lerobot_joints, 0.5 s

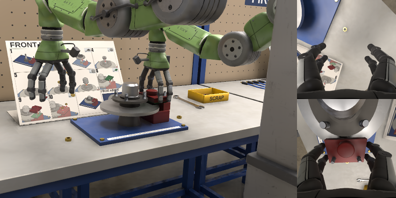R joints -16 10 27 72 126 140 142, 525 -72 105, 0 0 -100, 100 0 0, 103, tips 18 -62 149, 18 57 149, -18 57 150, -18 -59 149. L joints 12 -9 75 36 45 -127 -27, 522 290 143, 0 0 -100, -50 86 0, 105, tips 19 61 147, 18 -60 147, -18 -61 147, -18 61 147. Torso joints 845. Base. Camera -407 579 364, 81 -54 -24, -55 -84 5
{"right_j1.pos": -15.8, "right_j2.pos": 10.3, "right_j3.pos": 26.5, "right_j4.pos": 72.1, "right_j5.pos": 126.4, "right_j6.pos": 139.5, "right_j7.pos": 142.3, "right_grip.pos": 82, "right_thumb_x.pos": 18.2, "right_thumb_y.pos": -61.7, "right_thumb_z.pos": 149.2, "right_index_x.pos": 18.4, "right_index_y.pos": 57.1, "right_index_z.pos": 149.3, "right_middle_x.pos": -18.4, "right_middle_y.pos": 57.2, "right_middle_z.pos": 149.6, "right_ring_x.pos": -18.4, "right_ring_y.pos": -58.8, "right_ring_z.pos": 149.1, "left_j1.pos": 11.7, "left_j2.pos": -8.7, "left_j3.pos": 74.6, "left_j4.pos": 35.7, "left_j5.pos": 44.8, "left_j6.pos": -126.7, "left_j7.pos": -26.6, "left_grip.pos": 83, "left_thumb_x.pos": 18.7, "left_thumb_y.pos": 61.0, "left_thumb_z.pos": 147.1, "left_index_x.pos": 18.4, "left_index_y.pos": -60.2, "left_index_z.pos": 147.1, "left_middle_x.pos": -18.4, "left_middle_y.pos": -60.8, "left_middle_z.pos": 146.9, "left_ring_x.pos": -18.4, "left_ring_y.pos": 60.9, "left_ring_z.pos": 147.1, "t1.pos": 845.5, "forward.pos": 0.0, "left.pos": 0.0, "turn_left.pos": 0.0}

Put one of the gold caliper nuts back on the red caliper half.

{"right_j1.pos": -15.8, "right_j2.pos": 10.2, "right_j3.pos": 26.4, "right_j4.pos": 72.1, "right_j5.pos": 126.6, "right_j6.pos": 139.4, "right_j7.pos": 142.4, "right_grip.pos": 100, "right_thumb_x.pos": 18.1, "right_thumb_y.pos": -74.5, "right_thumb_z.pos": 145.9, "right_index_x.pos": 18.4, "right_index_y.pos": 73.1, "right_index_z.pos": 147.3, "right_middle_x.pos": -18.4, "right_middle_y.pos": 74.2, "right_middle_z.pos": 146.6, "right_ring_x.pos": -18.4, "right_ring_y.pos": -74.2, "right_ring_z.pos": 146.7, "left_j1.pos": 11.7, "left_j2.pos": -8.8, "left_j3.pos": 74.7, "left_j4.pos": 35.7, "left_j5.pos": 44.8, "left_j6.pos": -126.7, "left_j7.pos": -26.6, "left_grip.pos": 84, "left_thumb_x.pos": 18.7, "left_thumb_y.pos": 61.0, "left_thumb_z.pos": 147.2, "left_index_x.pos": 18.4, "left_index_y.pos": -60.4, "left_index_z.pos": 147.0, "left_middle_x.pos": -18.4, "left_middle_y.pos": -61.7, "left_middle_z.pos": 146.8, "left_ring_x.pos": -18.4, "left_ring_y.pos": 60.6, "left_ring_z.pos": 147.1, "t1.pos": 845.3, "forward.pos": 0.2, "left.pos": -0.1, "turn_left.pos": 0.0}
